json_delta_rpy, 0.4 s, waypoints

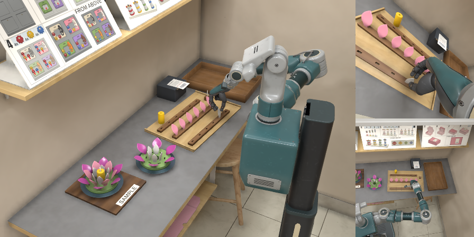R 311 -529 65, -13 4 -99, 95 -26 -14, 15, tips 15 31 124, 23 62 125, 6 62 125, -10 40 66, -21 39 59. Base. Camera -10 1113 1125, 25 -79 -56, -95 -30 0

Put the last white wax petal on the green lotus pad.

{"arm": {"position": {"x": -2.2, "y": 0.9, "z": -12.6}, "thumb": {"thumb_x": 0.1, "thumb_y": 0.3, "thumb_z": 0.0}, "index": {"index_x": 0.0, "index_y": 0.1, "index_z": 0.0}, "middle": {"middle_x": 0.0, "middle_y": 0.1, "middle_z": 0.0}, "ring": {"ring_x": -0.1, "ring_y": -0.1, "ring_z": -0.6}, "little": {"little_x": 0.2, "little_y": 0.0, "little_z": 0.0}}, "base": {"forward": -0.1, "left": -0.1, "turn_left": 0.0}}
